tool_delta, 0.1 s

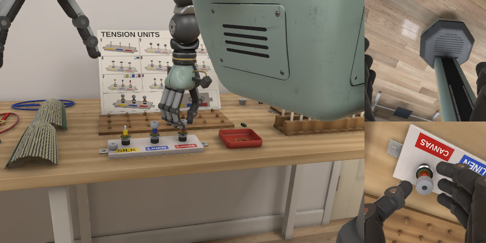R 8 284 806, 0 100 -1, -74 -1 -67, 31, tips 0 -26 145, 23 22 146, 0 23 147, -23 22 146. L -208 74 514, 0 100 0, 81 0 59, 126, tips 0 76 145, 23 -74 147, 0 -74 147, -23 -74 147. Base. Camera 356, 1 34 94, 100 -2 0

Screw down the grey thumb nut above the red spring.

R500499500501500444499t500501500i500501500m500500500r500501500 L500500500 B500500500
